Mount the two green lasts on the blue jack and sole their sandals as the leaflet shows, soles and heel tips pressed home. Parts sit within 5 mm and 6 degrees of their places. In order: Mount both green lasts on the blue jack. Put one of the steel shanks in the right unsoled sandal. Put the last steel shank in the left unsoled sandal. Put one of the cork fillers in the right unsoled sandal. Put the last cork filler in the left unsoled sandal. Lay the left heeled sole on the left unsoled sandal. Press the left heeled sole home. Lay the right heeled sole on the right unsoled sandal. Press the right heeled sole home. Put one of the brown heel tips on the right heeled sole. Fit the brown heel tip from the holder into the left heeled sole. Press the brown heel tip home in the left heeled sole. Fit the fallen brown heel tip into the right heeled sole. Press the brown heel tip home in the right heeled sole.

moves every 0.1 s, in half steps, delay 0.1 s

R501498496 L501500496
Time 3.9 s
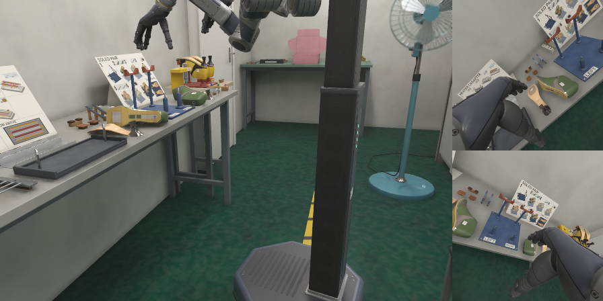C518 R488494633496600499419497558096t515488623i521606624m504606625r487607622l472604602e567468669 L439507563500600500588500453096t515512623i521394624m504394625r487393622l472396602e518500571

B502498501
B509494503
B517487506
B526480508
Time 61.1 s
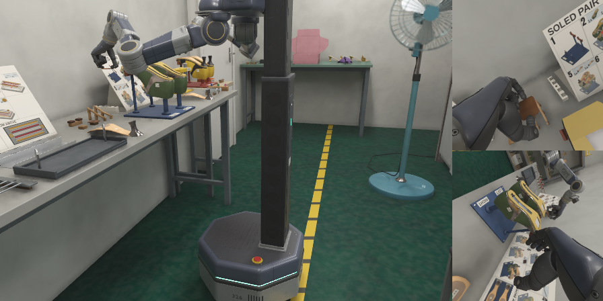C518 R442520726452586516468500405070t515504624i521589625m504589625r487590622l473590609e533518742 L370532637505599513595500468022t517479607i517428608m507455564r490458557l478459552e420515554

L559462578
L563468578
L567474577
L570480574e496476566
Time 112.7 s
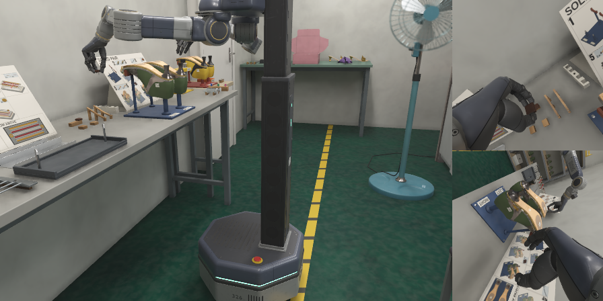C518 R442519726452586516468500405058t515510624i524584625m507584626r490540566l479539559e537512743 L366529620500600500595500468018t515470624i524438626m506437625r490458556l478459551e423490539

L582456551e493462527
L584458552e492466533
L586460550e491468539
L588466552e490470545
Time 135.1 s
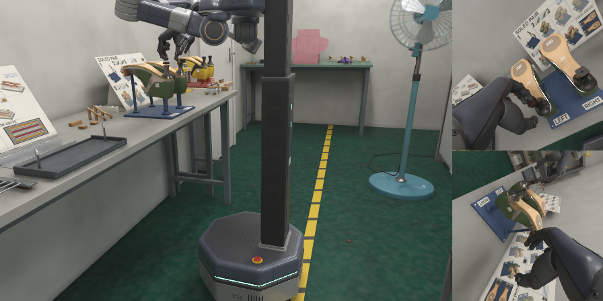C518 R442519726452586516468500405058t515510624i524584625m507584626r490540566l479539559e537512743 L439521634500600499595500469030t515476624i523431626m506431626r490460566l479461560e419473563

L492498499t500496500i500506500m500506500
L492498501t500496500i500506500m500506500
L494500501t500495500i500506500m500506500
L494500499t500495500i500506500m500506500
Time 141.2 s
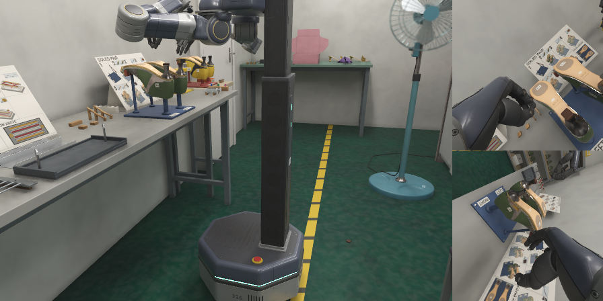C518 R442519726452586516468500405058t515510624i524584625m507584626r490540566l479539559e537512743 L425508625476595519577531445000t515459623i524450625m506451624r490459560l478460555e428488530

L502500498 B496497487
B494495480
B492494474
B490493467
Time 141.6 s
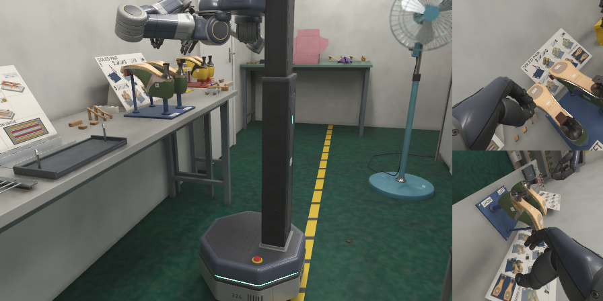C518 R449519730453586519464501407058t515510624i524584625m507584626r490540566l479539559e544512744 L428508630477595520575531441000t515459623i524450625m506451625r490459560l478460555e427488535

B489492461
B487491455
B485490449
B484489444
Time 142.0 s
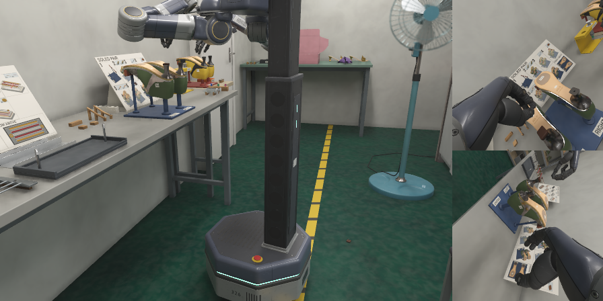C518 R470519741456586524452500412058t515510624i524584625m507584626r490540566l479539559e564512742 L436508644479595523567531432000t515459623i524450625m506451625r490459560l478460555e424488548

B482487439
B481486435
B479486430
B478486427
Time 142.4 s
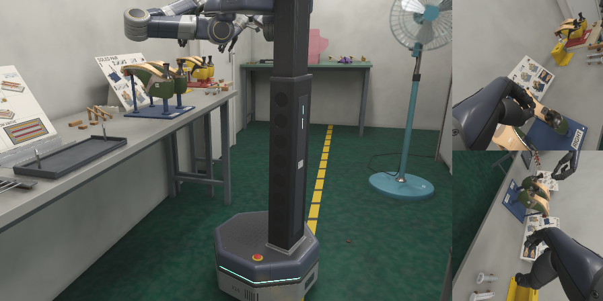C518 R505519752461586532437500423058t515510624i524584625m507584626r490540566l479539559e596512735 L453508663484595526553531421000t515459623i524450625m506451625r490459560l478460555e423488570

B477485424
B477484421
B476484419
B475484417
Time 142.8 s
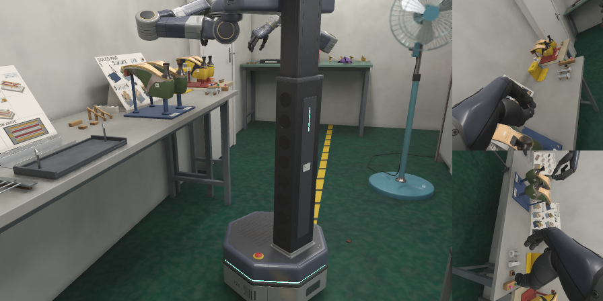C518 R549519755470586540420500440058t515510624i524584625m507584626r490540566l479539559e633512719 L478508681491595529533531411000t515459623i524450625m506451625r490459560l478460555e427488598

B475484416
B475483416
B475483417
B475484417
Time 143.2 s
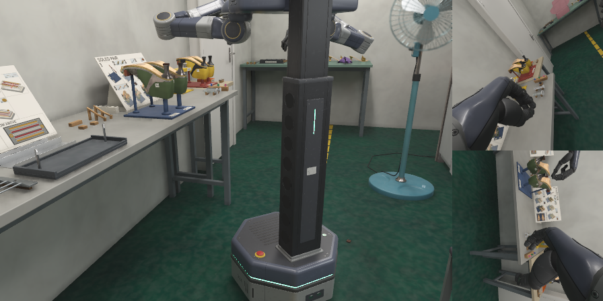C518 R597519748481586547408500462058t515510624i524584625m507584626r490540566l479539559e669512691 L510508694498595531509531405000t515459623i524450625m506451625r490459560l478460555e438488626

B475484418
B476484420
B477485422
B478485425
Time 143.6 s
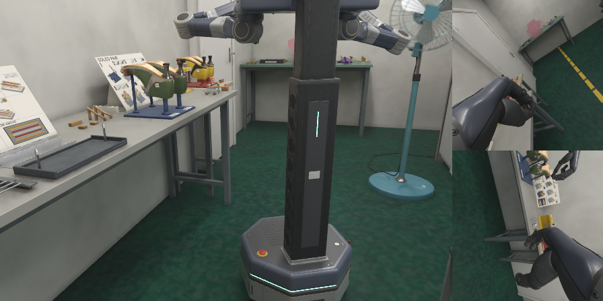C518 R640519728493586550401500486058t515510624i524584625m507584626r490540566l479539559e696512656 L542508698506595530486531406000t515459623i524450625m506451625r490459560l478460555e456488650

B479485428
B480486432
B481488436
B482488441
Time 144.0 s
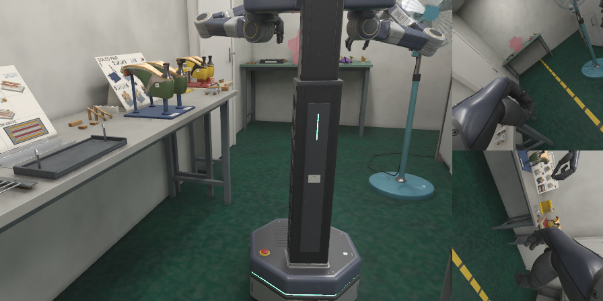C518 R673520704504586550400500507058t515510624i524584625m507584626r490540566l479539559e712512620 L571508695512595528466531411000t515459623i524450625m506451625r490459560l478460555e477488667

B484489446
B486490452
B488491458
B489492464
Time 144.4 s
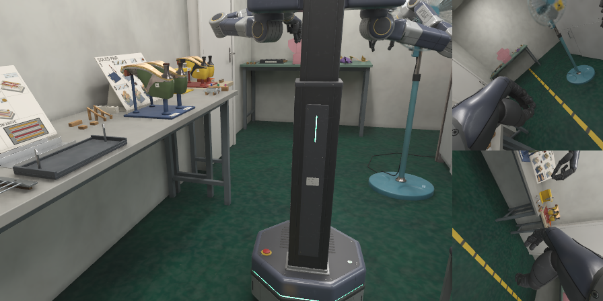C518 R693519681512586549403500523058t515510624i524584625m507584626r490540566l479539559e718512591 L591508689517595526452531418000t515459623i524450625m506451625r490459560l478460555e495488677

B491494470
B493495476
B495497483
B497498490
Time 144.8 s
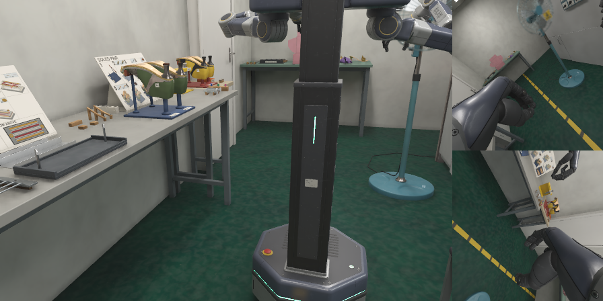C518 R702519668516586548405500531058t515510624i524584625m507584626r490540566l479539559e720512574 L601508684519595524445531422000t515459623i524450625m506451625r490459560l478460555e505488681

hold
hold
hold
hold
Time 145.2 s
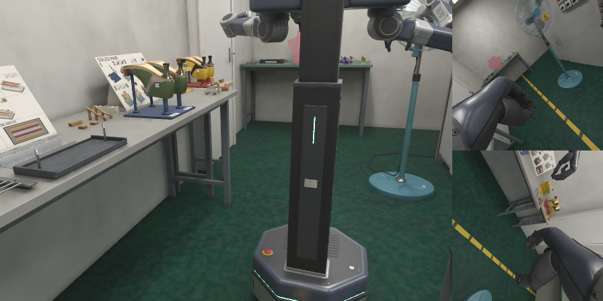C518 R703519666517586548405500533058t515510624i524584625m507584626r490540566l479539559e720512571 L602508684519595524444531423000t515459623i524450625m506451625r490459560l478460555e507488681

hold
hold
hold
hold
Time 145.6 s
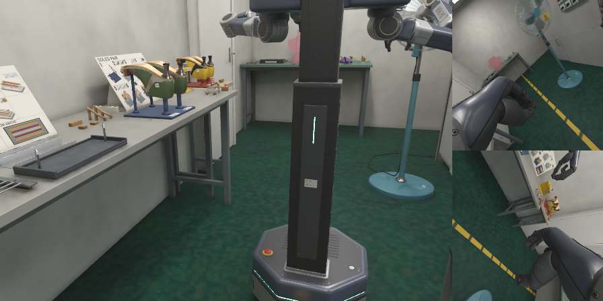C518 R703519666517586548405500533058t515510624i524584625m507584626r490540566l479539559e720512571 L602508684519595524444531423000t515459623i524450625m506451625r490459560l478460555e507488681

hold
R498504498 L498504498
R498512498e500514502 L498512498e500514500
R498520498e502522502 L498522498e500526500
R498528500e502530502 L498530500e500534500
R498536500e500536502 L498536500e500538500
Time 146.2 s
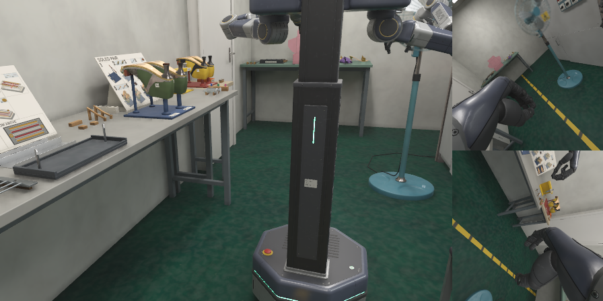C518 R703522666517586548405500532058t515510624i524584625m507584626r490540566l479539559e720515571 L602511684519595524444531423000t515459623i524450625m506451625r490459560l478460555e507491681

R498544498e498544500 L498544498e498542500
R498548498e498548500 L498548498e498546500
R498544498e500544502 L498544498e500546500
R496542497e500542502 L496542497e500544500
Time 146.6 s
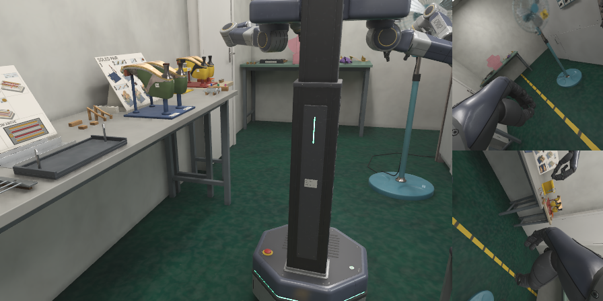C518 R703532666517586548405500533058t515510624i524584625m507584626r490540566l479539559e719524571 L602520684519595524444531423000t515459623i524450625m506451625r490459560l478460555e507500681

R498538498e500538502 L496538497e500540500
R498534498e502534502 L498534498e500536500
R498536498e502538502 L498536498e500538500
R498540500e502542502 L498540498e500542500
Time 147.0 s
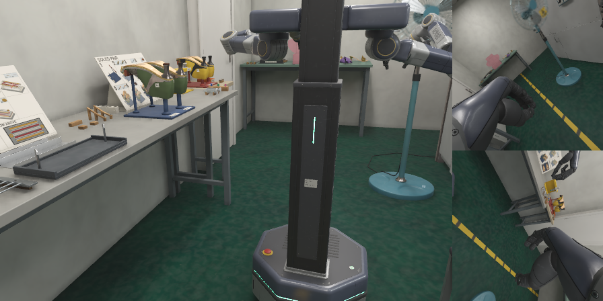C518 R703541666517586548405500532058t515510624i524584625m507584626r490540566l479539559e719533570 L602529684519595524444531423000t515459623i524450625m506451625r490459560l478460555e507509681

R498540500e502542502 L498542500e500544500
R498542498e500544502 L498544500e500546500
R498540498e500542502 L498540498e500542500
R498540498e500542502 L498540498e500542500
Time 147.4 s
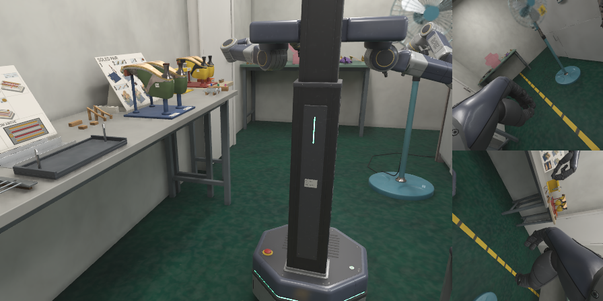C518 R703550666517586548405500533058t515510624i524584625m507584626r490540566l479539559e719542570 L602538684519595524444531423000t515459623i524450625m506451625r490459560l478460555e507518681

R498540498e500540502 L498540498e500542500
R498538500e500538502 L498538498e500540500
R498532500e502534502 L498534498e500536500
R498534498e502538502 L498536498e500538500
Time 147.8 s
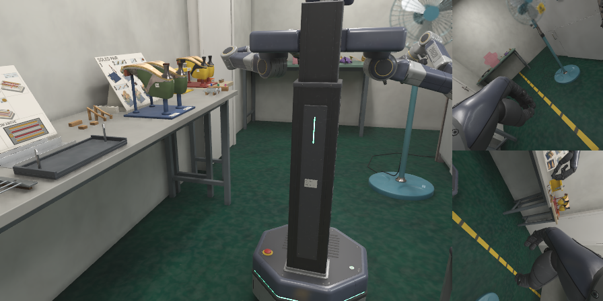C518 R703559666517586548405500533058t515510624i524584625m507584626r490540566l479539559e719551570 L602547684519595524444531423000t515459623i524450625m506451625r490459560l478460555e507527681

R498540498e502542502 L498540500e500542500
R498546500e500544502 L498544500e500546500
R498540500e500540502 L498540498e500542500
R498536498e500538502 L498538498e500540500
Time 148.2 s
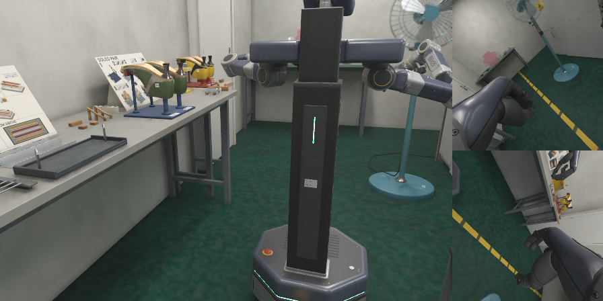C518 R703568666517586548405500533058t515510624i524584625m507584626r490540566l479539559e719560571 L602556684519595524444531423000t515459623i524450625m506451625r490459560l478460555e507536681

R498536498e500538500 L498538498e500540500
R498536498e502538502 L498536498e500538500
R498538500e502540502 L498538500e500542500
R498542500e500542502 L498542500e500544500
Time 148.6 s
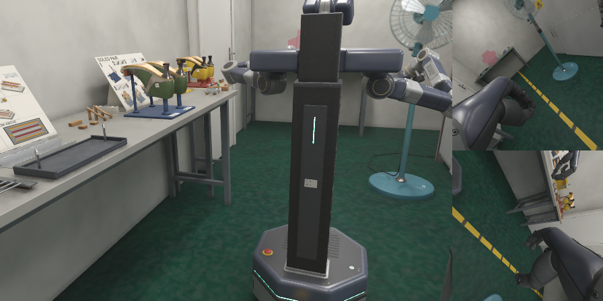C518 R703576666517586548405500533058t515510624i524584625m507584626r490540566l479539559e719568571 L602565684519595524444531423000t515459623i524450625m506451625r490459560l478460555e507545681

R498538498e500538502 L498538498e500540500
R498534498e500536500 L498536498e500538500
R498532498e502534502 L498532498e500536500
R498526500e503530505 L498526498e502532500
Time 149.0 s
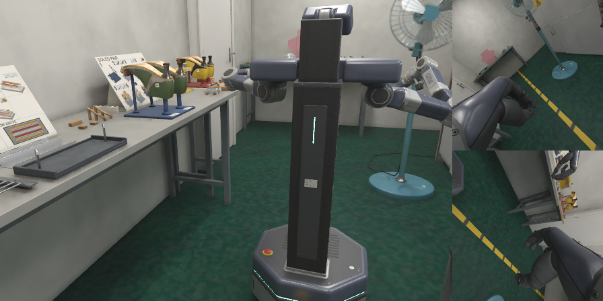C518 R703585666517586548405500532058t515510624i524584625m507584626r490540566l479539559e719577571 L602573684519595524444531423000t515459623i524450625m506451625r490459560l478460555e507553681

R498516500e503522505 L498518500e502522500
R498508498
R498502498
hold
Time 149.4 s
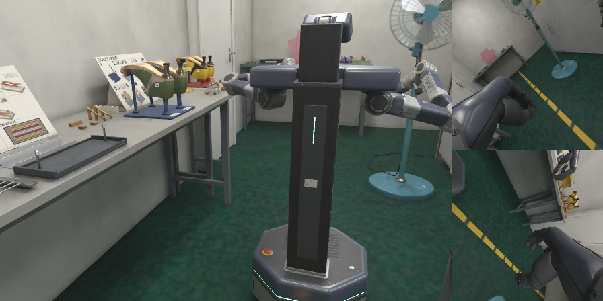C518 R703589666517586548405500533058t515510624i524584625m507584626r490540566l479539559e720582571 L602577684519595524444531423000t515459623i524450625m506451625r490459560l478460555e507558681

L498502498
hold
hold
R498502500 L498502498
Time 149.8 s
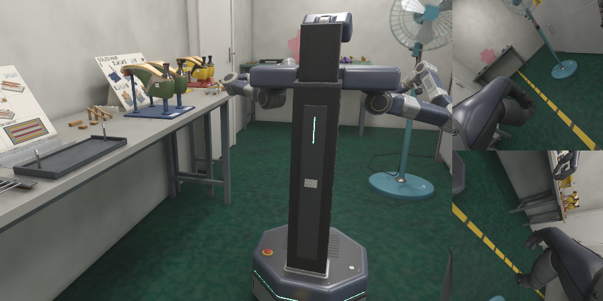C518 R703589666517586548405500533058t515510624i524584625m507584626r490540566l479539559e720582571 L602578684519595524444531423000t515459623i524450625m506451625r490459560l478460555e507558681

R498508500e500508500 L498508498e502510500
R498516498e502518500 L500518500e502520500
R500526498e502528500 L500526500e500528500
R500532498e500534502 L498532500e500536500
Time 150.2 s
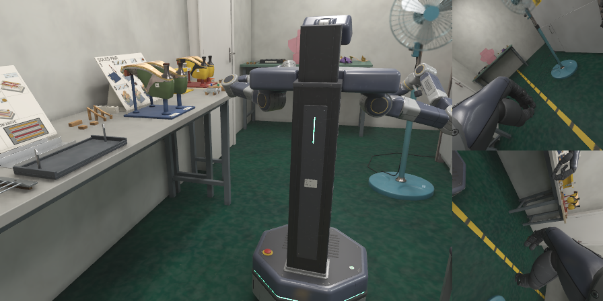C518 R703592666517586548405500533058t515510624i524584625m507584626r490540566l479539559e720584571 L602581684519595524444531423000t515459623i524450625m506451625r490459560l478460555e507560681

R498540500e498540502 L498540498e500540500
R498548500e498546500 L498548498e498546500
R498548498e498548500 L498550498e498548500
R498542498e500542500 L498542500e500544500
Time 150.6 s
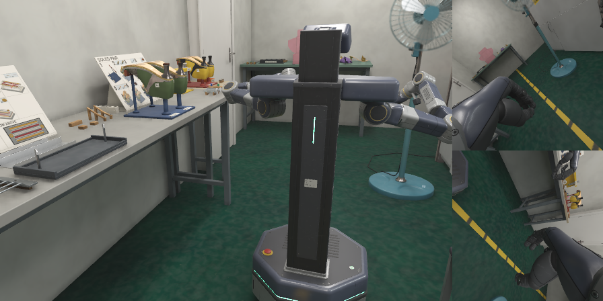C518 R703602666517586548405500533058t515510624i524584625m507584626r490540566l479539559e719592571 L602590684519595524444531423000t515459623i524450625m506451625r490459560l478460555e507569681

R498538498e502538500 L498538500e500540500
R498540500e500542502 L498542498e500542500
R498536500e500538502 L498536498e500538500
R498532500e502534502 L498532498e500536500
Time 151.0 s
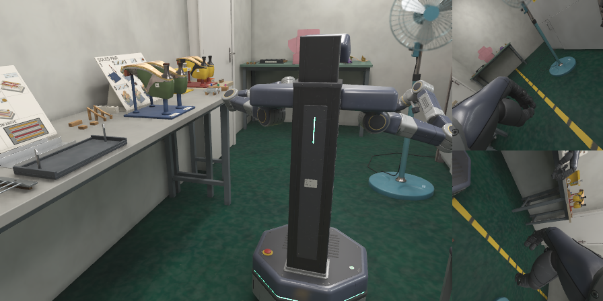C518 R703611666517586548405500533058t515510624i524584625m507584626r490540566l479539559e719602571 L602599684519595524444531423000t515459623i524450625m506451625r490459560l478460555e507578681

R498536498e502538500 L498538500e500540500
R500542498e500544502 L500542500e500544500
R500544498e500544502 L500544500e500544500
R498544500e500544502 L498544498e500544500
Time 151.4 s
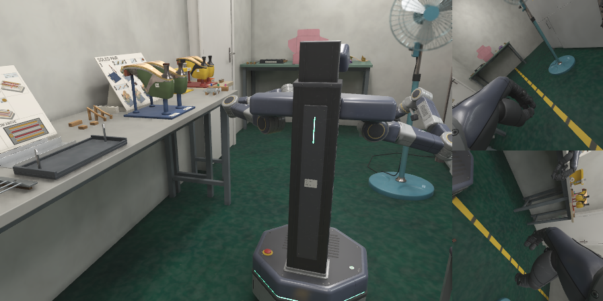C518 R703620666517586548405500533058t515510624i524584625m507584626r490540566l479539559e719610571 L602608684519595524444531423000t515459623i524450625m506451625r490459560l478460555e507587681

R498540500e500542502 L498542498e500542500
R498536500e500538502 L498538498e500540500
R498532498e502534500 L498532498e500536500
R498536498e502538500 L498536500e500540500
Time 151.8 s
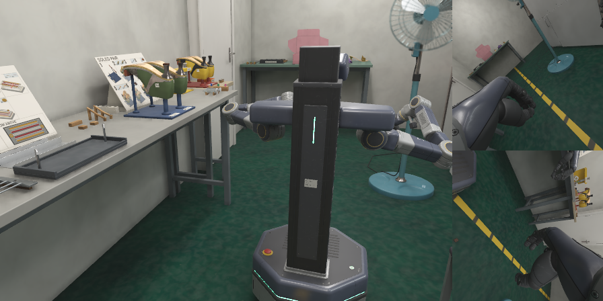C518 R703629666517586548405500533058t515510624i524584625m507584626r490540566l479539559e719620571 L602617684519595524444531423000t515459623i524450625m506451625r490459560l478460555e507596681

R500544498e500546500 L498544500e500546500
R500546500e500546502 L500546500e500546500
R498542500e500544502 L500542498e500544500
R498540500e500540502 L498540498e500542500
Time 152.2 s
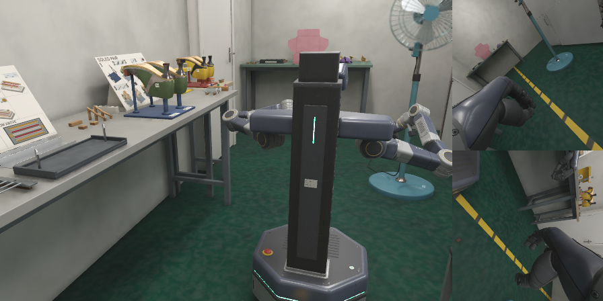C518 R703638666517586548405500533058t515510624i524584625m507584626r490540566l479539559e719629571 L602626684519595524444531423000t515459623i524450625m506451625r490459560l478460555e507605681

R498534498e500536500 L498536498e500538500
R498536498e500538500 L498538500e500538500
R500536500e500538502 L498536500e500538500
R500534500e500534502 L498534500e500536500
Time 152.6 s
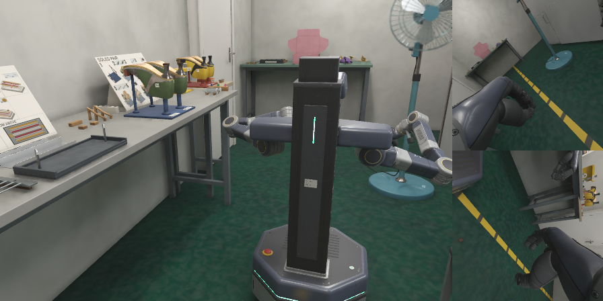C518 R703647666517586548405500533058t515510624i524584625m507584626r490540566l479539559e719637571 L602635684519595524444531423000t515459623i524450625m506451625r490459560l478460555e507614681

R498530500e500532500 L500530498e500532500
R498532498e502534500 L500532498e500534500
R498536498e502538500 L498534500e500538500
R500532500e502536502 L498534500e500538500
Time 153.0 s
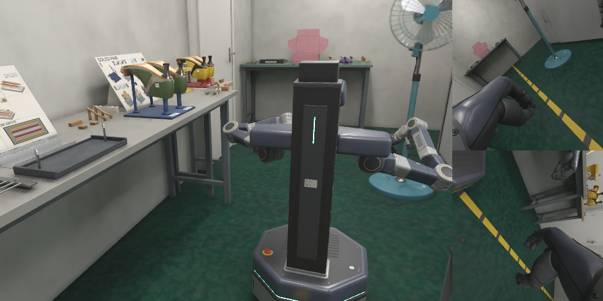C518 R703654666517586548405500532058t515510624i524584625m507584626r490540566l479539559e719645571 L602642684519595524444531423000t515459623i524450625m506451625r490459560l478460555e507621681

R500524500e503530505 L498526500e502532500
R498516500 L500516498e502522502
R498508500 L500508498
hold
